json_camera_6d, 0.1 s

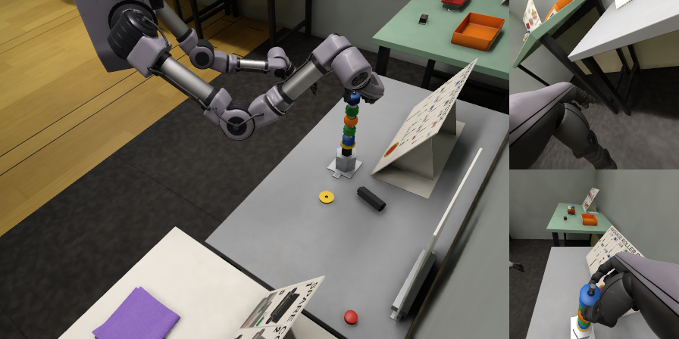R 294 -213 1104, -14 35 93, 92 -29 25, 21, tips 15 20 124, 22 67 126, 5 45 62, -12 43 56, -28 40 51. L 214 -341 1713, 8 68 73, -97 21 -8, 96, tips 15 12 123, 26 -105 124, 5 -106 125, -16 -106 122, -40 -102 103. Base. Camera 1705, -8 -68 -73
{"right": {"position": [0.294, -0.213, 1.104], "rotation": [-0.360, -0.888, 0.285, 0.923, -0.294, 0.249], "gripper": 0.021, "thumb": [0.015, 0.020, 0.124], "index": [0.022, 0.067, 0.126], "middle": [0.005, 0.045, 0.062], "ring": [-0.012, 0.043, 0.056], "little": [-0.028, 0.040, 0.051]}, "left": {"position": [0.214, -0.341, 1.713], "rotation": [0.207, 0.705, -0.678, -0.975, 0.208, -0.082], "gripper": 0.096, "thumb": [0.015, 0.012, 0.123], "index": [0.026, -0.105, 0.124], "middle": [0.005, -0.106, 0.125], "ring": [-0.016, -0.106, 0.122], "little": [-0.040, -0.102, 0.103]}, "base": [0.000, 0.000, 0.000]}

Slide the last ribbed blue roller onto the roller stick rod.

{"right": {"position": [0.294, -0.210, 1.108], "rotation": [-0.363, -0.886, 0.287, 0.923, -0.299, 0.244], "gripper": 0.006, "thumb": [0.018, 0.035, 0.121], "index": [0.021, 0.051, 0.121], "middle": [0.005, 0.045, 0.063], "ring": [-0.012, 0.043, 0.056], "little": [-0.027, 0.040, 0.051]}, "left": {"position": [0.214, -0.341, 1.713], "rotation": [0.207, 0.705, -0.678, -0.975, 0.208, -0.081], "gripper": 0.096, "thumb": [0.015, 0.012, 0.123], "index": [0.026, -0.105, 0.124], "middle": [0.005, -0.106, 0.125], "ring": [-0.016, -0.106, 0.122], "little": [-0.040, -0.102, 0.103]}, "base": [0.000, 0.000, 0.000]}
